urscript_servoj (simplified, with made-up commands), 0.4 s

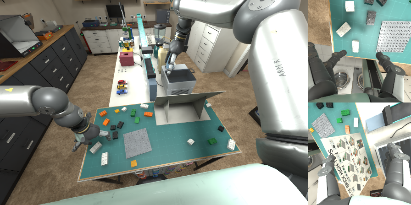R joints 121 12 -136 49 -72 60 142, 684 -188 366, -3 24 -97, 96 -27 -9, 126, tips 0 -75 145, 23 74 147, 0 74 147, -23 74 147. L joints 120 51 -128 139 -68 2 -93, 364 240 173, 0 0 -100, 9 -100 0, 75, tips 0 52 145, 23 -102 129, 0 -41 147, -23 -102 129. Torso joints 853. Base. Camera 133 -11 696, 64 -10 -76, -15 -99 0
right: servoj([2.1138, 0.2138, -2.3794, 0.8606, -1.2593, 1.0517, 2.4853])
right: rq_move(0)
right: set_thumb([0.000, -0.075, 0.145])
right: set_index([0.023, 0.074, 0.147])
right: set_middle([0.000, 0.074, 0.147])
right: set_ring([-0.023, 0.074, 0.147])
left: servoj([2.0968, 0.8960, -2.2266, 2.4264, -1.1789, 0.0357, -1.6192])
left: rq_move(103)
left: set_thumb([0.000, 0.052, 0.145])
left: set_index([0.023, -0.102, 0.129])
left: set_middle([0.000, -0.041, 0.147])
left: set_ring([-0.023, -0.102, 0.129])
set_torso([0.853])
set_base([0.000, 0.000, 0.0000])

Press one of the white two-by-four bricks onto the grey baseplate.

right: servoj([2.1167, 0.2099, -2.3850, 0.8558, -1.2619, 1.0596, 2.4816])
left: servoj([1.8064, 1.0067, -2.1929, 2.4300, -1.1862, -0.2378, -1.6698])
left: rq_move(135)
left: set_thumb([0.000, 0.041, 0.145])
left: set_index([0.023, -0.101, 0.130])
left: set_middle([0.000, -0.032, 0.146])
left: set_ring([-0.023, -0.101, 0.130])
set_torso([0.851])
set_base([0.000, 0.000, 0.0001])
